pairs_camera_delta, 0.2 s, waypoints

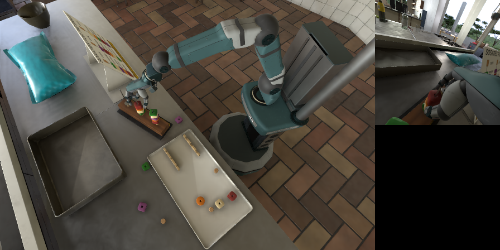R -217 -91 805, -7 71 70, -97 -21 11, 32, tips 15 15 124, 15 79 125, 6 45 70. Camera 810, -1 -44 -90

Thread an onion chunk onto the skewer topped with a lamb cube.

position x=+0 y=+0 z=+0 grip=-1 thumb thumb_x=+0 thumb_y=+0 thumb_z=+0 index index_x=+0 index_y=+0 index_z=+0 middle middle_x=+0 middle_y=-1 middle_z=+4
